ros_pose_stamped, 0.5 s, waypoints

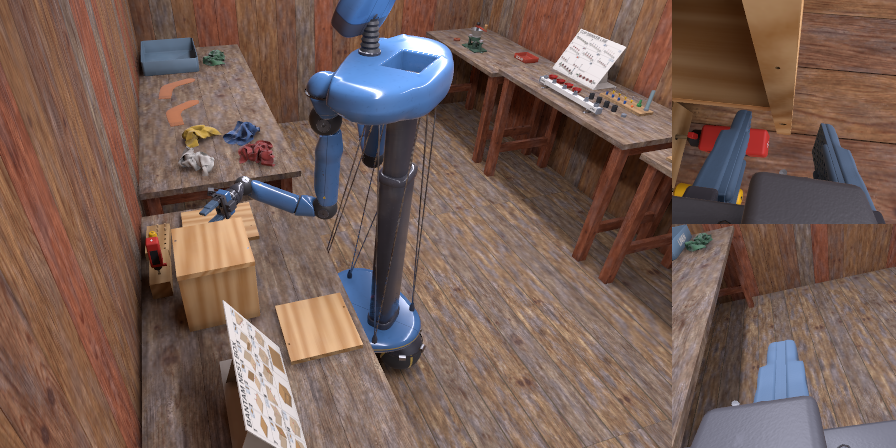R 408 -558 360, 67 -69 -27, -72 -69 0, 0. L 363 559 258, -3 100 -8, 11 8 99, 50. Base. Camera -718 1583 1300, 39 -70 -60, -87 -49 2
right_pose: {position: {x: 0.4079, y: -0.5583, z: 0.3605}, orientation: {x: 0.733, y: -0.311, z: 0.557, w: 0.237}}
right_gripper: {position: 0.0000}
left_pose: {position: {x: 0.3627, y: 0.5589, z: 0.2576}, orientation: {x: -0.032, y: -0.733, z: -0.677, w: 0.050}}
left_gripper: {position: 0.0500}
base: {forward: 0.0000, left: 0.0000, turn_left: 0.000}

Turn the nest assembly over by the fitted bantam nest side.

right_pose: {position: {x: 0.4080, y: -0.5585, z: 0.3605}, orientation: {x: 0.733, y: -0.311, z: 0.557, w: 0.237}}
left_pose: {position: {x: 0.3450, y: 0.5490, z: 0.2518}, orientation: {x: 0.024, y: -0.707, z: -0.707, w: 0.022}}
base: {forward: 0.0000, left: 0.0001, turn_left: 0.000}
